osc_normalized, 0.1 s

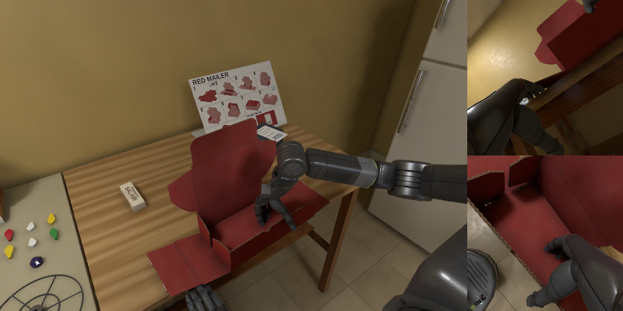R 437 -57 877, -39 -14 -91, 85 31 -42, 89, tips 16 -6 124, 21 96 126, 4 100 124, -13 95 121, -27 95 107. L 380 198 790, 88 2 -47, -47 0 -88, 96, tips 15 13 123, 21 -107 124, 4 -106 125, -13 -108 121, -28 -106 101. Base. Camera 31 328 1496, 70 -43 -57, -53 -85 -2

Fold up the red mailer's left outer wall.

[0.000, 0.000, 0.000, 0.000, 0.000, 0.000, -0.86, 0.000, 0.000, 0.000, 0.000, 0.000, 0.000, 0.000, 0.000, 0.000, 0.000, 0.000, 0.000, 0.000, 0.000, 0.000, 0.000, -0.009, 0.039, -0.002, 0.007, -0.001, -1.00, 0.000, 0.000, 0.000, 0.000, 0.000, 0.000, 0.001, -0.007, -0.001, 0.000, 0.000, 0.000, 0.000, 0.000, 0.000, 0.000, 0.000, 0.000]
